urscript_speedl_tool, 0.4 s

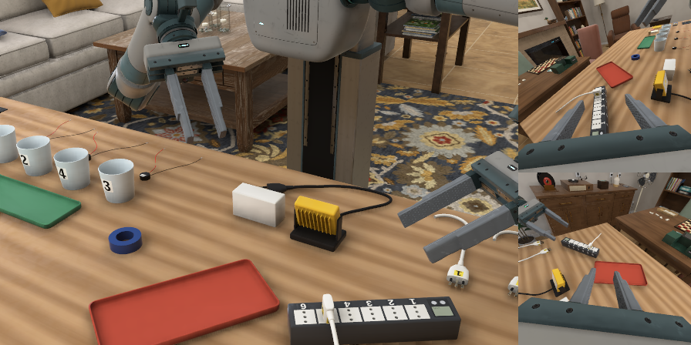R -93 381 841, 27 62 -73, -94 2 -33, 42. L 223 467 671, -88 46 -15, -10 13 99, 97. Camera 605, -1 48 88, 100 1 0

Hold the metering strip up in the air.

speedl(in_tool([0.057, -0.065, 0.076, -0.14, -0.20, 0.09]), a=5) # right
rq_move(179) # right
speedl(in_tool([-0.033, -0.073, 0.149, -0.21, -0.46, -0.16]), a=5) # left
rq_move(62) # left
